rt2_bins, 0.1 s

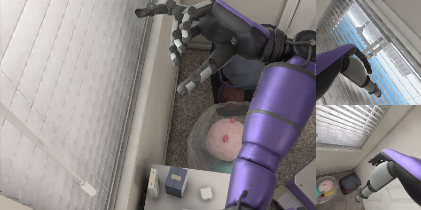R 659 63 1554, 0 0 -100, 100 0 0, 168, tips 26 -19 216, 37 182 218, 7 183 219, -22 184 213, -49 181 180. L 717 623 1336, 15 98 9, -98 16 -7, 131, tips 26 19 216, 35 -62 188, 7 -214 214, -17 -62 177, -36 -68 165. Camera 305 889 2038, 40 -21 -89, -59 -80 -7

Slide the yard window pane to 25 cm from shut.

0 128 128 128 128 128 128 0 128 128 128 128 128 128 128 128 128 128 128 128 128 128 128 137 133 129 127 127 135 57 128 128 128 128 128 128 128 128 128 128 128 128 128 128 128
